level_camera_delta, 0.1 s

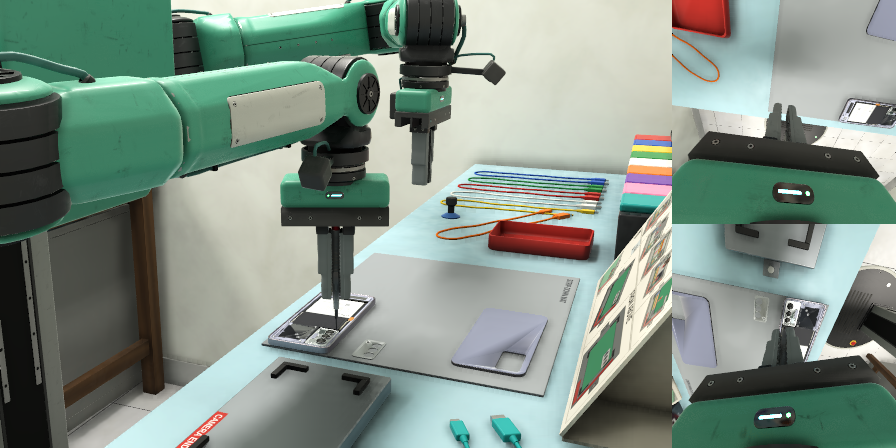R 0 276 760, 1 100 0, -100 1 3, 8. L 120 205 1019, 0 100 0, -40 0 -92, 8. Base. Camera 337, 0 26 97, 100 0 0

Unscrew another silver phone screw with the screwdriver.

R501507500500439500492 L500500500500500500501 B500500500
